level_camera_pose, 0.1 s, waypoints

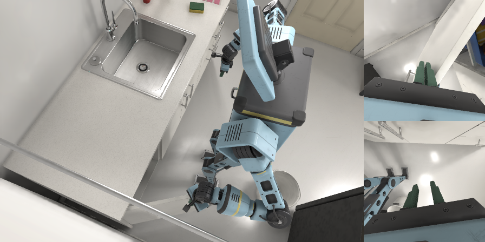R 363 1398 1024, -2 100 0, 14 1 99, 30. L 145 1321 188, -17 98 -8, -47 -1 88, 4. Base. Camera 2173, 7 90 43, 100 -7 0
R591850506498600500514501599030 L536830297483598492453499588004 B500500500

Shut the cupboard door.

R591849506496600500514500599030 L532830311478598499471494596007
